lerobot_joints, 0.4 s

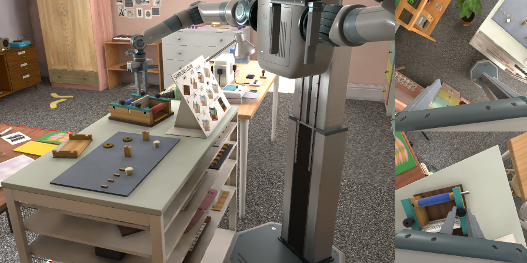R joints 12 87 -33 85 -90 68 71, 418 -720 104, 1 1 -100, -97 -25 -1, 28. L joints 120 76 -82 123 -61 116 -125, 384 419 495, 0 0 -100, 0 -100 0, 128. Torso joints 855. Base. Camera 1022 1210 698, -40 -84 -38, -90 44 -2
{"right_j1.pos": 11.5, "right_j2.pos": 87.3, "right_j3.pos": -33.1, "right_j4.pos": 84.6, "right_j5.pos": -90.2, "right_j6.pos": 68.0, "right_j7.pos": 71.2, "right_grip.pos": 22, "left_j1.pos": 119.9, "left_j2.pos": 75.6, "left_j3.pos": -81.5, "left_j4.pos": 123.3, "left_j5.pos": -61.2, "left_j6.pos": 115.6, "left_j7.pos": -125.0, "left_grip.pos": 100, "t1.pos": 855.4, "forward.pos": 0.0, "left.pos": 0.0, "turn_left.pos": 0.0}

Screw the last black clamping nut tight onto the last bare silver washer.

{"right_j1.pos": 11.7, "right_j2.pos": 86.8, "right_j3.pos": -33.0, "right_j4.pos": 84.3, "right_j5.pos": -90.3, "right_j6.pos": 68.6, "right_j7.pos": 84.9, "right_grip.pos": 0, "left_j1.pos": 119.9, "left_j2.pos": 75.5, "left_j3.pos": -81.5, "left_j4.pos": 123.3, "left_j5.pos": -61.2, "left_j6.pos": 115.6, "left_j7.pos": -124.9, "left_grip.pos": 100, "t1.pos": 855.2, "forward.pos": -0.1, "left.pos": -0.1, "turn_left.pos": 0.0}
